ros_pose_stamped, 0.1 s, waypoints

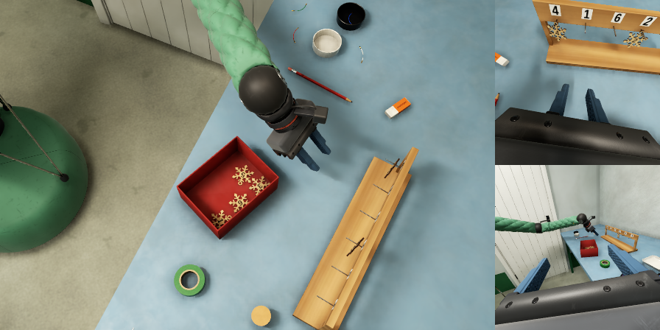R 720 -240 279, 17 98 -7, 98 -16 11, 110. L 996 377 92, 64 7 -77, -1 -100 -9, 33. Camera 1109 -34 1042, -22 31 -93, 82 57 0
right_pose: {position: {x: 0.7201, y: -0.2400, z: 0.2794}, orientation: {x: -0.533, y: -0.501, z: -0.544, w: 0.410}}
right_gripper: {position: 0.1100}
left_pose: {position: {x: 0.9957, y: 0.3774, z: 0.0918}, orientation: {x: -0.940, y: 0.018, z: -0.339, w: 0.042}}
left_gripper: {position: 0.0327}

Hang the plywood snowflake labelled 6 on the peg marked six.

right_pose: {position: {x: 0.7202, y: -0.2398, z: 0.2793}, orientation: {x: -0.534, y: -0.501, z: -0.544, w: 0.410}}
left_pose: {position: {x: 0.9722, y: 0.3482, z: 0.0960}, orientation: {x: -0.965, y: 0.008, z: -0.262, w: 0.030}}
